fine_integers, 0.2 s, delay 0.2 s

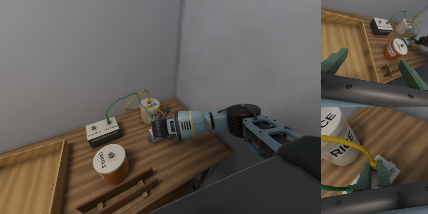R 567 -228 92, 66 -37 -66, -49 -87 -1, 13. L 270 433 301, 72 -46 -51, -35 -88 30, 110. Base. Head -20 39. Camera 88 -29 635, 73 -27 -63, -34 -94 0
56681,-22834,9196,25940,-6889,11855,1340,27046,43315,30132,23897,-2511,12171,11000,0,0,0,-3502,6790

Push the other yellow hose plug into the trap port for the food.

56870,-22905,9596,25966,-6905,11870,43,27092,43317,30041,23906,-2507,12159,11000,-11,-27,-1,-3496,6791
